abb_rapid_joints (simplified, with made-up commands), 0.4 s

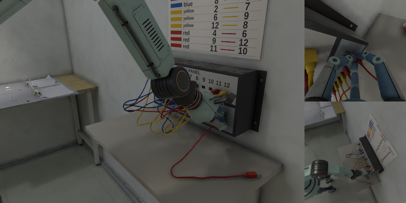R joints 16 41 102 149 24 21, 664 -143 120, 79 -2 -62, -62 0 -79, 6, tips 0 -5 144, 12 6 146, -13 6 146. Torso joints 284. Base. Camera 126 -531 414, 55 76 -34, 80 -59 -3
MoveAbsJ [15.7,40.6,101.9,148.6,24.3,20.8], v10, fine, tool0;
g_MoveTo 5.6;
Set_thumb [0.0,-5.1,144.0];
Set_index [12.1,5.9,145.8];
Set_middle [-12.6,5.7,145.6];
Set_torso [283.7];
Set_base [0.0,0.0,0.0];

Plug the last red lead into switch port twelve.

MoveAbsJ [16.1,40.8,104.4,151.6,29.6,17.0], v30, fine, tool0;
g_MoveTo 2.7;
Set_thumb [0.0,-13.1,145.1];
Set_index [11.1,6.9,144.9];
Set_middle [-11.7,6.7,144.6];
